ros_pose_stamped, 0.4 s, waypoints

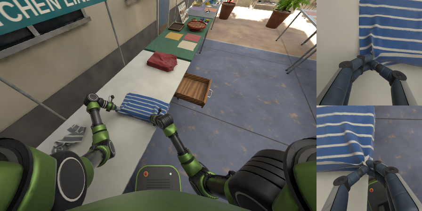R 486 1 867, 39 -13 -91, -31 -95 0, 0, tips 0 -8 144, 12 0 146, -12 1 145. L 596 347 868, 39 -12 -91, -30 -95 0, 0, tips 0 7 142, 12 0 145, -12 -2 145. Base. Head 0 55. Camera 105 1 1620, 57 0 -82, 0 -100 0
right_pose: {position: {x: 0.4858, y: 0.0013, z: 0.8674}, orientation: {x: 0.966, y: -0.151, z: 0.206, w: 0.033}}
right_gripper: {position: 0.0000}
right_thumb: {thumb_x: 0.0000, thumb_y: -0.0078, thumb_z: 0.1442}
right_index: {index_x: 0.0115, index_y: 0.0004, index_z: 0.1463}
right_middle: {middle_x: -0.0115, middle_y: 0.0006, middle_z: 0.1448}
left_pose: {position: {x: 0.5956, y: 0.3472, z: 0.8677}, orientation: {x: 0.967, y: -0.150, z: 0.204, w: 0.032}}
left_gripper: {position: 0.0000}
left_thumb: {thumb_x: 0.0000, thumb_y: 0.0068, thumb_z: 0.1417}
left_index: {index_x: 0.0115, index_y: -0.0001, index_z: 0.1448}
left_middle: {middle_x: -0.0115, middle_y: -0.0021, middle_z: 0.1453}
base: {forward: 0.0000, left: 0.0000, turn_left: 0.000}
head: {pan: 0.000, tilt: 0.960}

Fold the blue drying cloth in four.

right_pose: {position: {x: 0.4963, y: -0.0020, z: 0.8759}, orientation: {x: 0.965, y: -0.151, z: 0.210, w: 0.032}}
right_thumb: {thumb_x: 0.0000, thumb_y: 0.0227, thumb_z: 0.1245}
right_index: {index_x: 0.0115, index_y: -0.0243, index_z: 0.1309}
right_middle: {middle_x: -0.0115, middle_y: -0.0206, middle_z: 0.1320}
left_pose: {position: {x: 0.6073, y: 0.3438, z: 0.8758}, orientation: {x: 0.966, y: -0.150, z: 0.208, w: 0.031}}
left_thumb: {thumb_x: 0.0000, thumb_y: -0.0173, thumb_z: 0.1267}
left_index: {index_x: 0.0115, index_y: 0.0204, index_z: 0.1318}
left_middle: {middle_x: -0.0115, middle_y: 0.0206, middle_z: 0.1315}
base: {forward: -0.0001, left: 0.0000, turn_left: 0.000}
head: {pan: -0.001, tilt: 0.957}
